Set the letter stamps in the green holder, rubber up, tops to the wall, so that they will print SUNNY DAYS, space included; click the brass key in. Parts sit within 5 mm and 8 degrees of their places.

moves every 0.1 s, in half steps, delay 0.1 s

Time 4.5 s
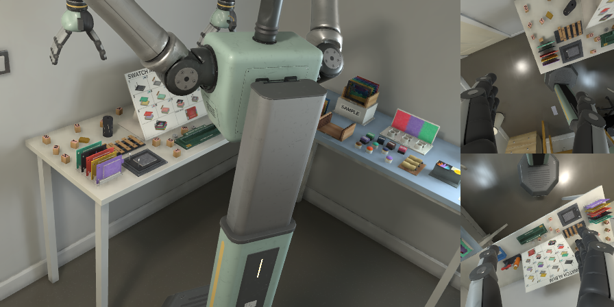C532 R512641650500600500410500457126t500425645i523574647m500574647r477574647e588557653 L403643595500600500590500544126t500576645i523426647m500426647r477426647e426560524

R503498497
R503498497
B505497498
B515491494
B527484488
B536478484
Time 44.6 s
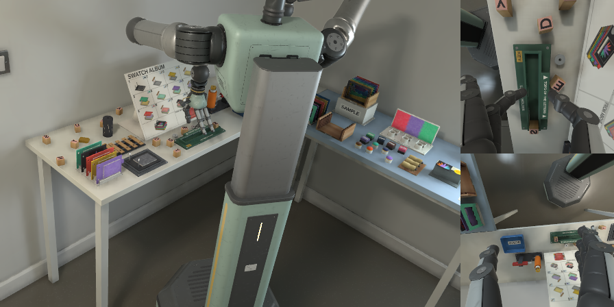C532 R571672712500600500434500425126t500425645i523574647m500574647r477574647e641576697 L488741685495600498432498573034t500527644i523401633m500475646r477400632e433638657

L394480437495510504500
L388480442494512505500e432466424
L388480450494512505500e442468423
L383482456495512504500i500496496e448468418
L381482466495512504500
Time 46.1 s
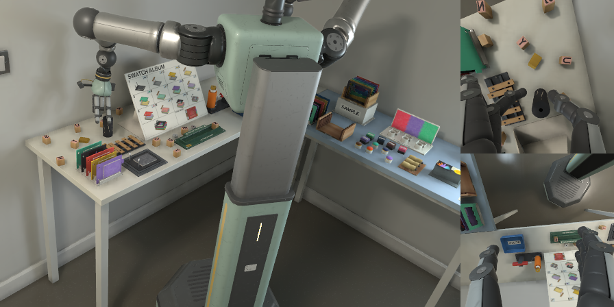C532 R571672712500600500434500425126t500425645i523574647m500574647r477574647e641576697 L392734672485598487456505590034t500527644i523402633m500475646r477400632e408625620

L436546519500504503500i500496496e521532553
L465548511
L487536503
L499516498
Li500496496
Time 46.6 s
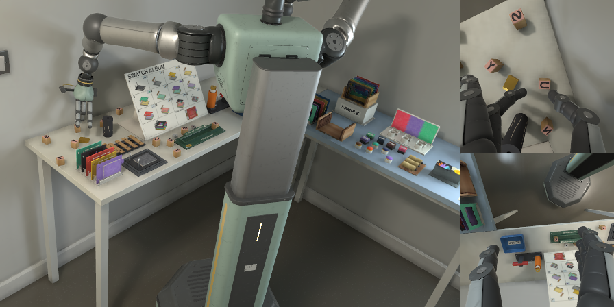C532 R571672712500600500434500425126t500425645i523574647m500574647r477574647e641575696 L379745676484598487458505591034t500527644i523403634m500475646r477400632e412631629

hold
hold
hold
Li500496497
L504496499
hold
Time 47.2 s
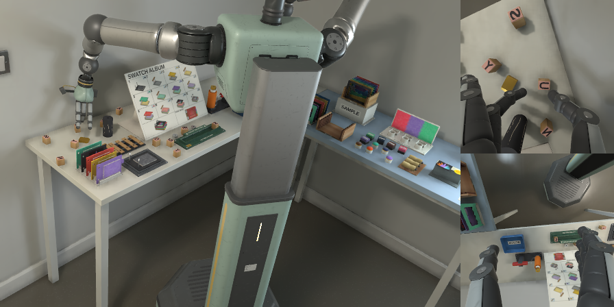C532 R571672712500600500434500425126t500425645i523574647m500574647r477574647e641575697 L380745677483598487458505591034t500527644i523402633m500475646r477400632e412631629

L504498499i500496496
hold
Li500496497
L502498499i500497498
L494504502498502501500i500496496
L488512505i500499499
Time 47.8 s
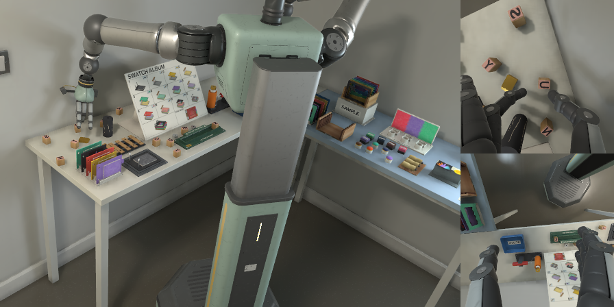C532 R571672712500600500434500425126t500425645i523574647m500574647r477574647e641575697 L379745677483598487459505591034t500527644i523398630m500475646r477400632e412632630

L491516505500502500500i500498498
L493518504
L494524502
L497528500i500498498m500501500r500497498
L500522500t500496500m500504500
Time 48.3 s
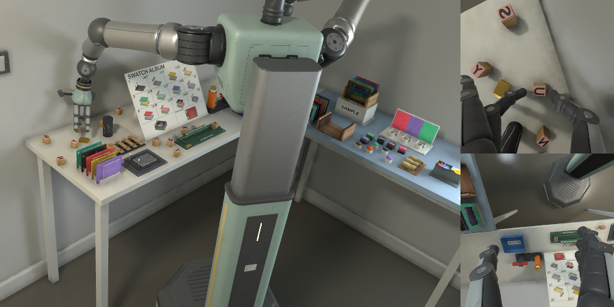C532 R571672712500600500434500425126t500425645i523574647m500574647r477574647e641575697 L377751678483598487459506591034t500527644i523399631m500475646r477400631e415637634

L502514499t500493500
L503506497t500491500i500498498m500504500
Lt500497500m500504500
Lt500497500m500504500
Lt500499500m500503499
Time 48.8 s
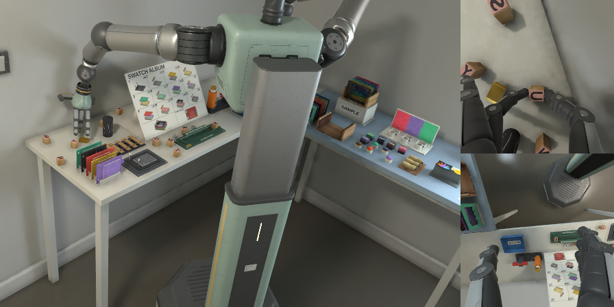C532 R571672712500600500434500425126t500425645i523574647m500574647r477574647e641575697 L377754678483598487459505591024t500521644i523400631m500479647r477398629e416639635

L502494499t500496499i500499499m500508498r500503503
L502478499t500492497i500503502m500513495r500506505
L504456499t500491497i500506505m500513495
L513434494t500490497i500507505m500513496r500506505
L528420490i500505503r500506505
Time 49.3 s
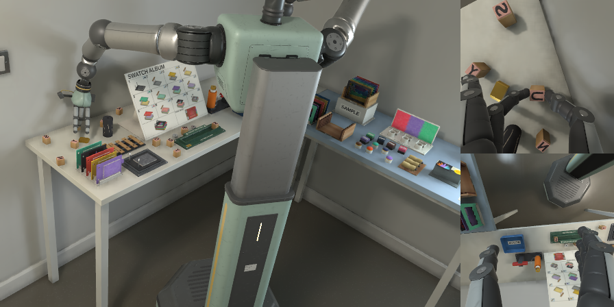C532 R571672712500600500434500425126t500425645i523574647m500574647r477574647e641575697 L377748678483598487459505591021t500520644i523406636m500481646r477403634e413633631

L553418479500498500500i500504502r500507505
L579424471500496500500i500506504m500514495r500507505
L598442468500494500500i500507504
L607462469497492500500i500507504r500505503e492480478
L612478472497492500500e498490494
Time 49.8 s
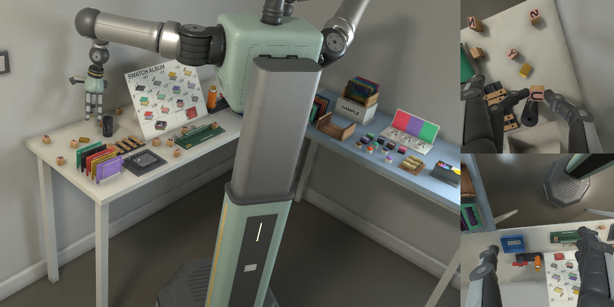C532 R571672712500600500434500425126t500425645i523574647m500574647r477574647e641576696 L399729671483598487456504590021t500519644i523416642m500481646r477412640e407622617

L616488477499492498500i500504502e501496507
L620496481499492498500i500504502r500503501
L623502489500490500500e513498547
L621506496500490500500r500503502e519496564
L619508503499490498500i500502501r500505502e527502574
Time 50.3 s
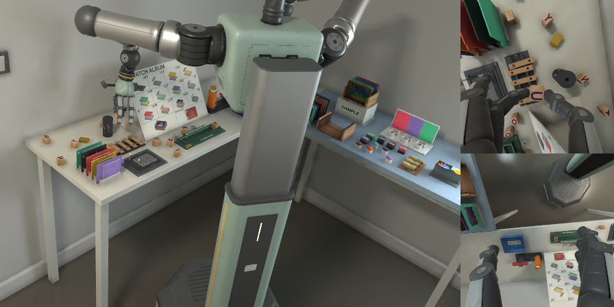C532 R571672712500600500434500425126t500425645i523574647m500574647r477574647e640575697 L428728667483598486449504586021t500519644i523420645m500481646r477417643e409621624

L617510510499490498500e537500586
L618512517500490500500r500502501e549500597
L616514524500490500500i500501500r500502501e558510598
L614516531499490498500
L610514539499490498500e576512592
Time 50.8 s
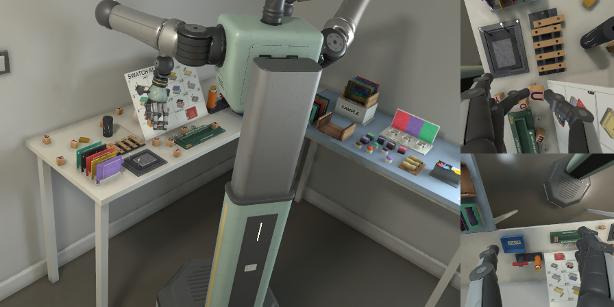C532 R571672712500600500434500425126t500425645i523574647m500574647r477574647e641576696 L463733672485598484441504580021t500519644i523422645m500481646r477421645e423623649

L607516544500490500500e588502591
Re495498504 L606518553502490499500
L601518556500490500500
L595516562500492500500e596512563
L592514567502492499500e607496560
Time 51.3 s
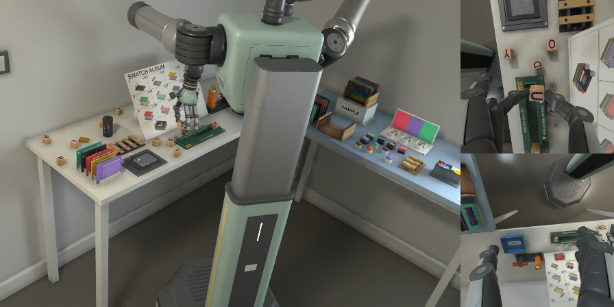C532 R571672712500600500434500425126t500425645i523574647m500574647r477574647e641576696 L491738688486597483434503575021t500519644i523422645m500481646r477422645e449627670

L587516571502492499500
L582518575502494499500
L573518572500494500500
L562512566
L546512550502496499500
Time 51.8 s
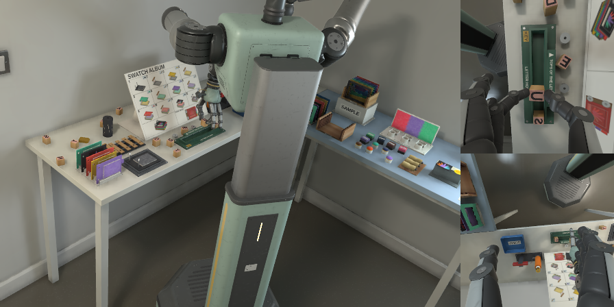C532 R571672712500600500434500425126t500425645i523574647m500574647r477574647e640575697 L513742708486597482429503571021t500519644i523422645m500481646r477422645e477632679

L532512536
L512506518
L503502503
hold
L497498497
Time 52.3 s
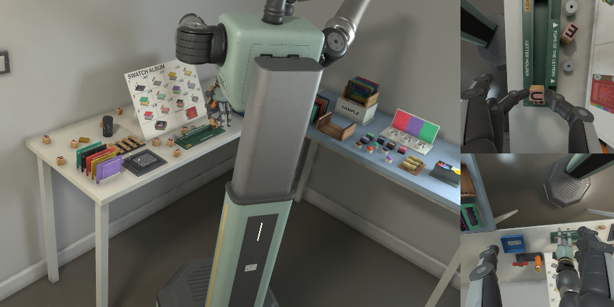C532 R571672712500600500434500425126t500425645i523574647m500574647r477574647e640575697 L517744713487598482428503570021t500519644i523422645m500481646r477422645e485635680

hold
hold
L497498497
L495500497
hold
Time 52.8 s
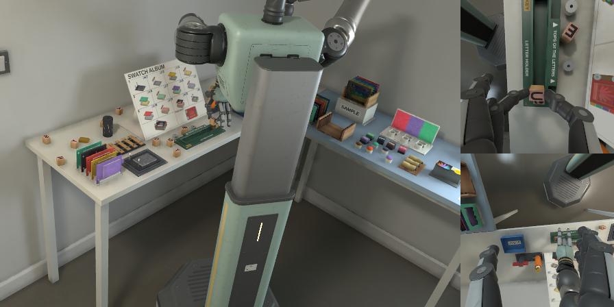C532 R571672712500600500434500425126t500425645i523574647m500574647r477574647e640575697 L517744713487598482428503570021t500519644i523422645m500481646r477422645e484635680

L496498495
hold
hold
L498510501503498497500
L498520504505498496500
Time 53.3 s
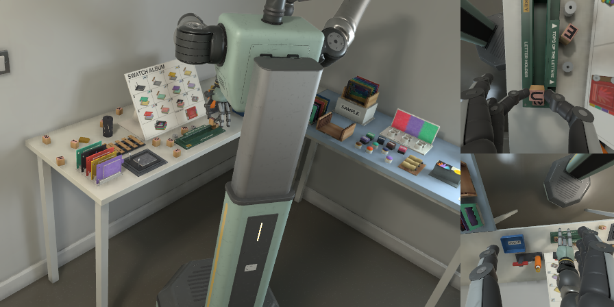C532 R571672712500600500434500425126t500425645i523574647m500574647r477574647e640575697 L517745713487598483428503570021t500519644i523422645m500481646r477422645e484635680

L497524503
L500526503
L503524500
L502518499t500493498m500510497
L499512498t500498499m500504499
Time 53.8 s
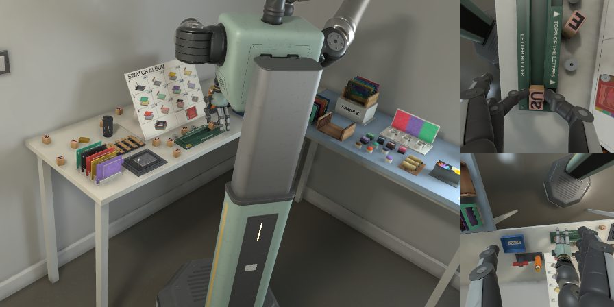C532 R571672712500600500434500425126t500425645i523574647m500574647r477574647e640575697 L517751715489598484428503569021t500519644i523422645m500481646r477422645e486640679

L497506497t500501500m500499500
hold
Lt500501500
Lt500501500m500499500
Lt500504500m500498500
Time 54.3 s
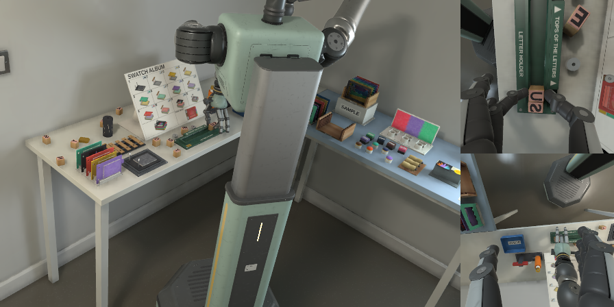C532 R571672712500600500434500425126t500425645i523574647m500574647r477574647e640575697 L517753715489598484428503569025t500521644i523422645m500478647r477422645e486641679

Lt500505500m500496500
Lt500504500
Lt500503500i500488494m500498500r500488494
L500488497i500486492r500484490
L499472498t500502500i500483490r500483489
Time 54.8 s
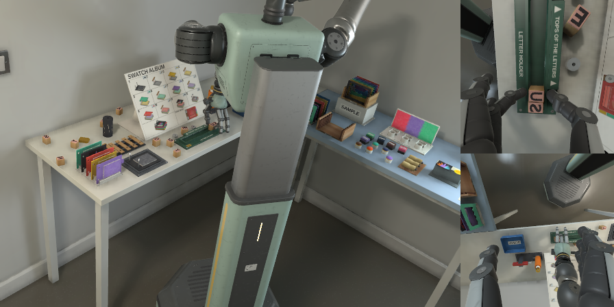C532 R571672712500600500434500425126t500425645i523574647m500574647r477574647e640575697 L517753715489598484428503569033t500525644i523417643m500475647r477417643e486640679

L489460493503498500500i500487491r500486490
L475460482i500489492
L457456470503496500500i500493494r500494495
L440456462503494500500r500497497e415458488
L424454452504492499500
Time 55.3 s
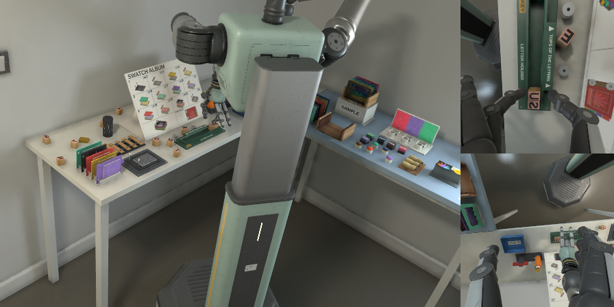C532 R571672712500600500434500425126t500425645i523574647m500574647r477574647e640575697 L511742711489598486426501568034t500527645i523399631m500475647r477400631e470631678

L412454443504490499500i500497497
L401454439504490499500r500499499
L401458439504492499500
L399462441506492501500e397464435
L395464442506490501500e403466424
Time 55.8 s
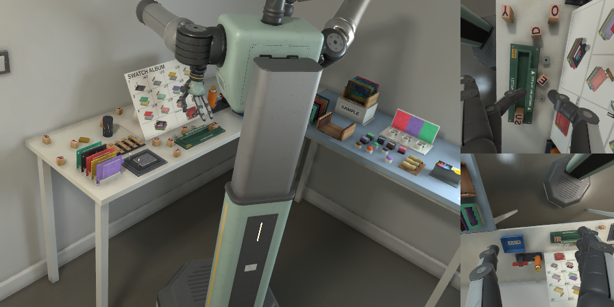C532 R571672712500600500434500425126t500425645i523574647m500574647r477574647e641576696 L483730694491599491420498560034t500527645i523400632m500475647r477398629e438620664

L394466445504490499500e409472415
L394470447504492499500e416472408
L391474450504492499500e428480404
L389476457504492499500e433484397
L387480461503492497500e447488401
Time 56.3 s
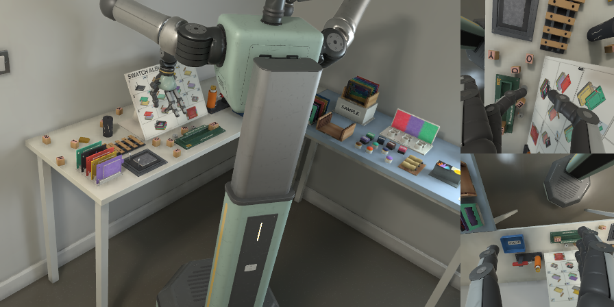C532 R571672712500600500434500425126t500425645i523574647m500574647r477574647e641575696 L453722680494600495415497553034t500527645i523400632m500475647r477398629e415614636

L386484469503494497500
L383490480503494497500
L383496493503494497500
L380506506502494499500
L385514518500494497500
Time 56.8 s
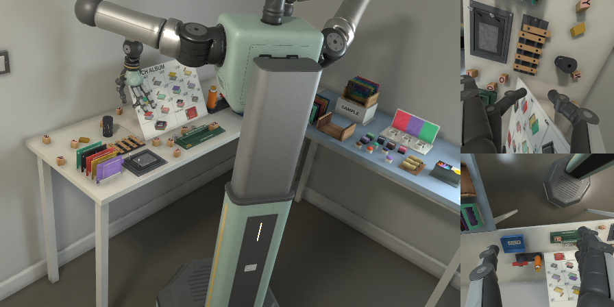C532 R571672712500600500434500425126t500425645i523574647m500574647r477574647e641575697 L421721677498600497412499548034t500527645i523400632m500475647r477398629e407614616

L394522528499490498500
L413530539497486500500
L435540544497482500500
L458544543497476503500
L481548539495472504500
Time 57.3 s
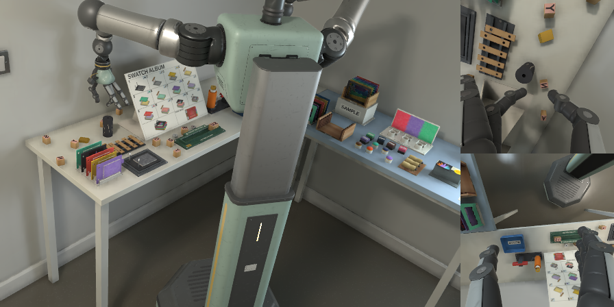C532 R571672712500600500434500425126t500425645i523574647m500574647r477574647e640575697 L398730688500600494406502534034t500527645i523400632m500475647r477398629e411620629

L498556535495468504500
L509556526495470504500
L513546515495476504500
L511530507498484504500
L506512501
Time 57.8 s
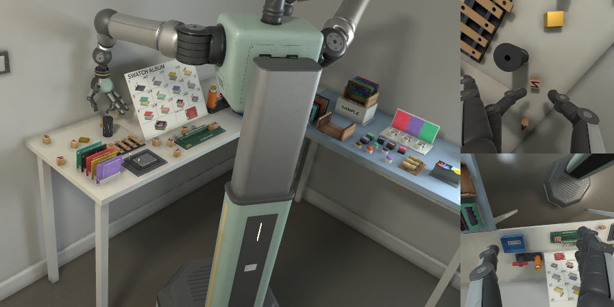C532 R571672712500600500434500425126t500425645i523574647m500574647r477574647e641575696 L399744695499599490401500511034t500527645i523400632m500475647r477398629e419631642

hold
hold
hold
hold
hold
L504496499
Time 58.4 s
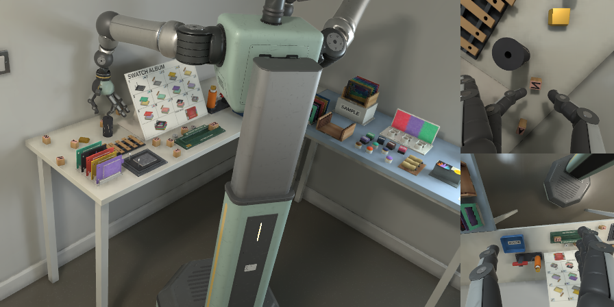C532 R571672712500600500434500425126t500425645i523574647m500574647r477574647e641575697 L399744695499599490401500510034t500527645i523400632m500475647r477398629e419631642

hold
hold
hold
L505516496
L505532493
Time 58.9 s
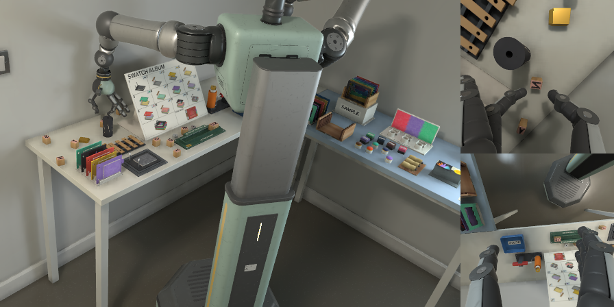C532 R571672712500600500434500425126t500425645i523574647m500574647r477574647e641575697 L400746694499599490401500510034t500527645i523400632m500475647r477398629e419632642

L505538493
L502538496500500500500t500499500i500497498m500502500
L502528496t500496500m500505500
L502518499t500492500m500505500
Lt500496500m500505500
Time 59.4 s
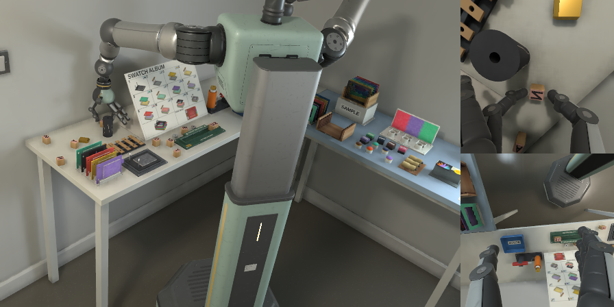C532 R571672712500600500434500425126t500425645i523574647m500574647r477574647e641575697 L400755694499599490401500510026t500523645i523398629m500479647r477398629e422638644

Lt500496500m500505500
Lt500496500m500505500
Lt500498500m500504499r500500501
L502496496t500494498i500504504m500509496r500503503
L500480497t500491497i500506505m500515494r500506505
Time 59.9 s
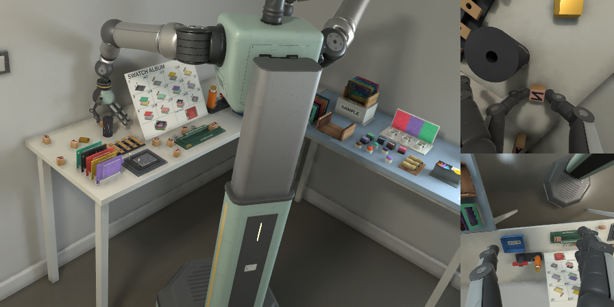C532 R571672712500600500434500425126t500425645i523574647m500574647r477574647e641575697 L400754694499599490401500510022t500521645i523399630m500482647r477399630e422638644

L499458498i500506505r500506505
L495438497502506499500t500490497i500506505m500514495r500506505
L492424491502512499500i500506505r500506505
L489418480502518499500i500507505r500507505
L490420469503526497500i500506504r500507505
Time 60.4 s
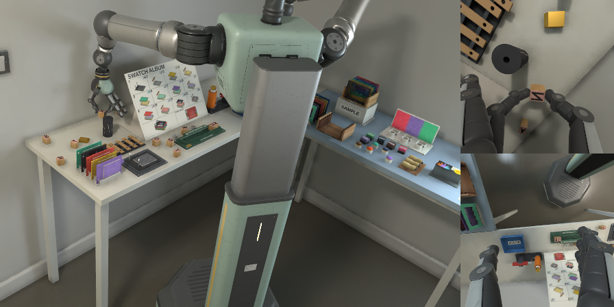C532 R571672712500600500434500425126t500425645i523574647m500574647r477574647e641575697 L398738692499600491402500519021t500521645i523407637m500482646r477407637e415627637

L501434460503528497500r500507504
L517444458503526500500i500505503r500507504
L540456457501522502500
L561462457500518500500i500505503r500506503e483476452
L586470460500514500500e488480461
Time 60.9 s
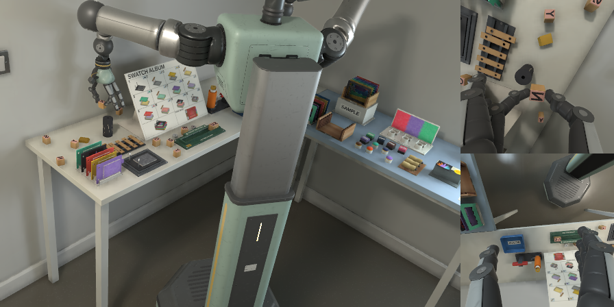C532 R571672712500600500434500425126t500425645i523574647m500574647r477574647e641576696 L407723680497600494409500542021t500521645i523415642m500482646r477417643e408617620

L606478465501510502500e495486478
L617486476500508503500i500502501r500504502
L622496487498506501500
L619506500498506501500
L615510511
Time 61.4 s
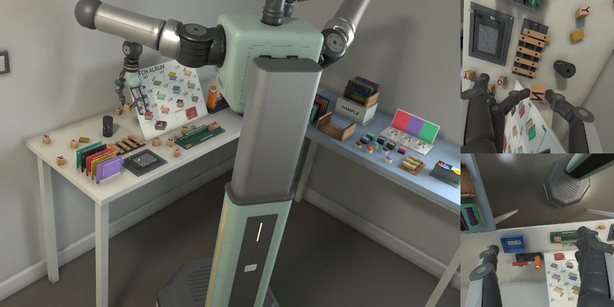C532 R571672712500600500434500425126t500425645i523574647m500574647r477574647e640576696 L435722676495600495412498548021t500521645i523417643m500482646r477421645e409616622

L614516522499504498500i500502501e535504586
L614520531499506498500e545510595
L613524536498506501500e554520600
L611526540498506501500e567528600
L609528544500506500500e575524597
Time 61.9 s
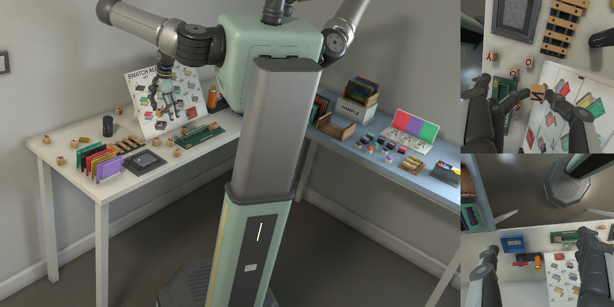C532 R571672712500600500434500425126t500425645i523574647m500574647r477574647e640575696 L466728684493600494415497552021t500521645i523419644m500482646r477422645e422620648

L606532547500506500500
L602532548500506500500
L600530549500506500500
L602532551500506500500
L595532549500506500500
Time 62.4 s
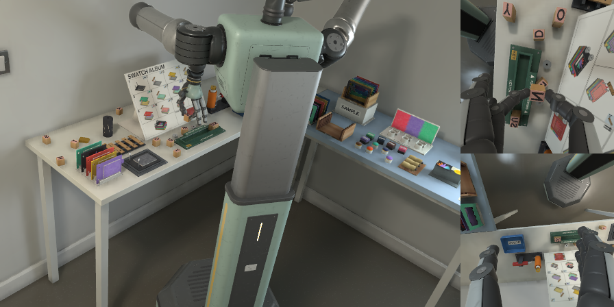C532 R571672712500600500434500425126t500425645i523574647m500574647r477574647e640575696 L494737699492599493418497557021t500521645i523419644m500482646r477422645e447629669

L587530545500504500500
L576524538500504500500
L557518528500504500500
L537512519
L518508509
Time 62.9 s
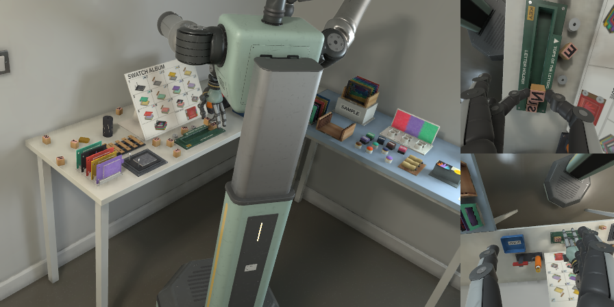C532 R571672712500600500434500425126t500425645i523574647m500574647r477574647e641575696 L513744709491599493420497560021t500521645i523419644m500482646r477422645e468635677

L504500502
L499498498
hold
hold
hold
L497498497
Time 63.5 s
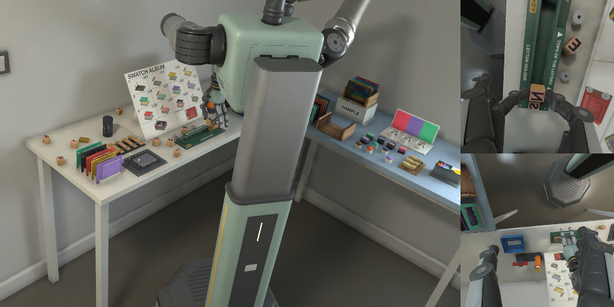C532 R571672712500600500434500425126t500425645i523574647m500574647r477574647e641575696 L514744709491599493420497560021t500521645i523419644m500482646r477422645e469636677

L495500497
hold
hold
hold
L502510499500502497500
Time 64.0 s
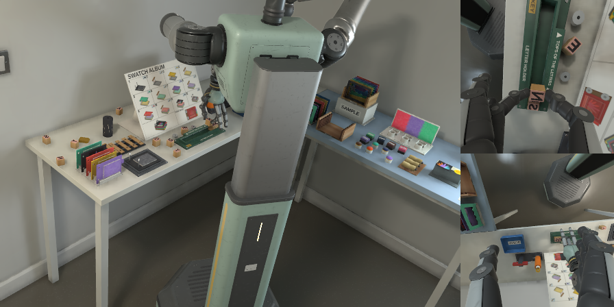C532 R571672712500600500434500425126t500425645i523574647m500574647r477574647e641575696 L513744709491599493420497560021t500521645i523419644m500482646r477422645e468636677

L504524502501504494500
L503528500e511514501
L502528499
L500522500
L500520500t500492498m500510497
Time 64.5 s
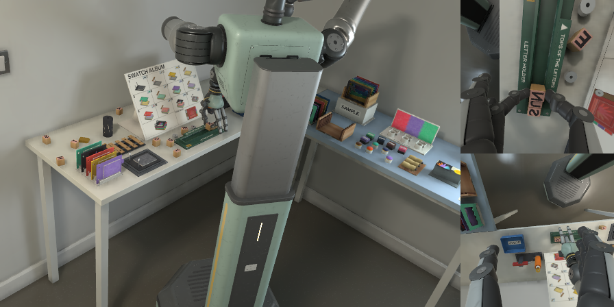C532 R571672712500600500434500425126t500425645i523574647m500574647r477574647e641575696 L514752710493600493421499561021t500521645i523419644m500482646r477422645e470640677

L500512500t500497499m500504499
L500506497t500501500m500500499
Lm500499500
L497500497t500501500
L497500497t500501500m500499500
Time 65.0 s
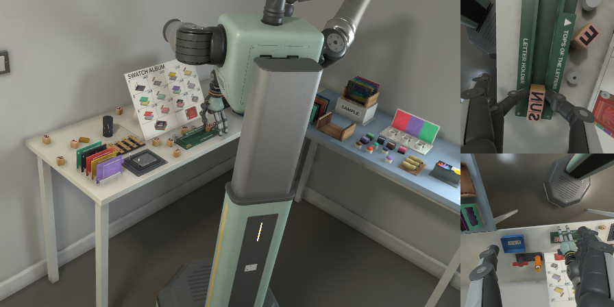C532 R571672712500600500434500425126t500425645i523574647m500574647r477574647e641575696 L514753710493600493421499561024t500522645i523419644m500480647r477422645e471641677

Lt500503500m500497500
Lt500506500i500493496m500494500r500492496
Lt500507500i500488492m500495500r500486492
Lt500507500i500484489m500497500r500483489
L497490497i500487491r500484489
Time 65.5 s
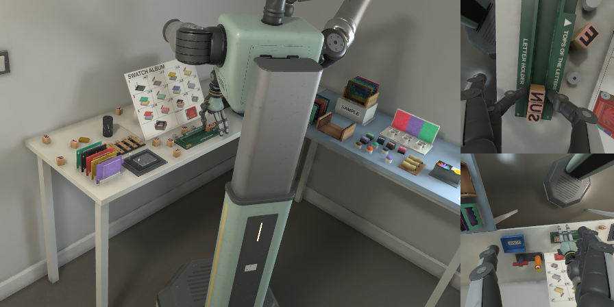C532 R571672712500600500434500425126t500425645i523574647m500574647r477574647e641575696 L514753710493600493421499561036t500529645i523406636m500474647r477408637e471641677

L496472495t500501500i500490493r500489491
L481464487502496499500t500498500i500494495r500493494
L452472467502492499500r500496497
L425480453500486497500i500498498
L409484440500480497500i500496497r500499499e400486458
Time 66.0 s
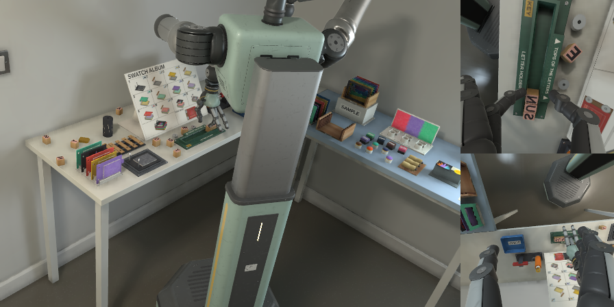C532 R571672712500600500434500425126t500425645i523574647m500574647r477574647e641575696 L505747704495600494417499556036t500528645i523401632m500474647r477397629e457637673

L402486435500478497500t500499500e401484449
L401486434499478498500i500498498e398480436
L400484432497476497500r500496497
L401484434499474496500r500496496
L400484435499472496500
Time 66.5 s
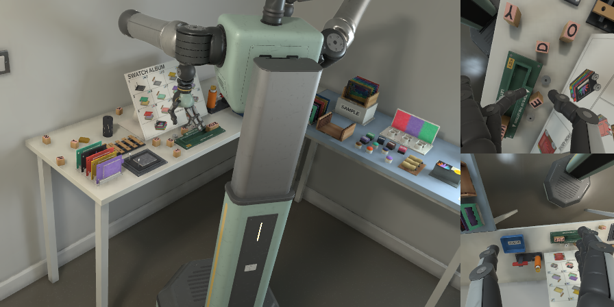C532 R571672712500600500434500425126t500425645i523574647m500574647r477574647e641576696 L478743686500600493407503536035t500527645i523398629m500474647r477400632e428632653

L401486434497472497500r500496497
L401486434497472497500e436478407
L402484435497472497500
L402484435496472498500r500499499
L400486432496472498500
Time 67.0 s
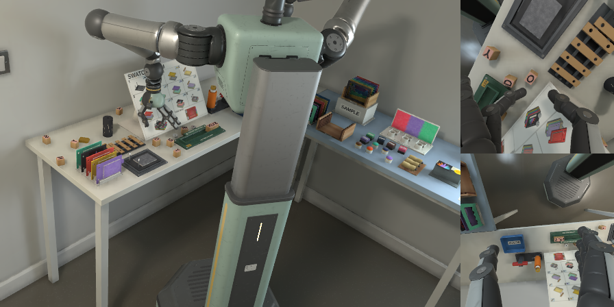C532 R571672712500600500434500425126t500425645i523574647m500574647r477574647e641576696 L451739669506599491401507509035t500527645i523398629m500474647r477397629e410627625

L400486432497472497500
L403486433497472497500
L403486433496472498500e487488412
L403488433493472498500e495488419
L404490437495472497500e498496429
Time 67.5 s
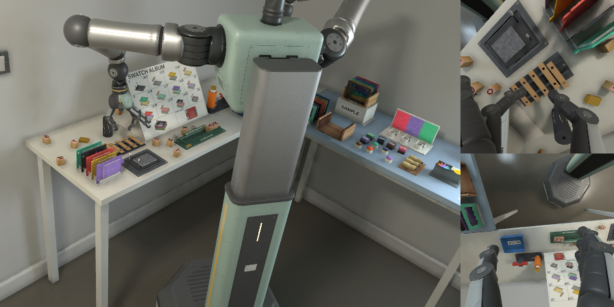C532 R571672712500600500434500425126t500425645i523574647m500574647r477574647e640575697 L421736649513599490403510479035t500527645i523398629m500474647r477397629e404624596

L404492434495472497500e502498436
L403492433494474499500e504498448
L403494433494474499500
L405500433496476498500
L403504433496476498500
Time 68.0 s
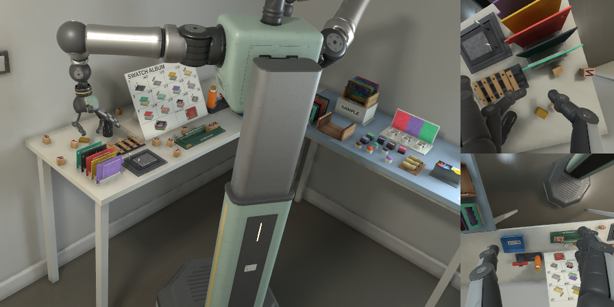C532 R571672712500600500434500425126t500425645i523574647m500574647r477574647e640575696 L396735633517598490410511457035t500527645i523398629m500474647r477397629e405624582

L409512437494480499500
L420522444494482499500
L437532456497488500500
L460536471498492501500
L482530484
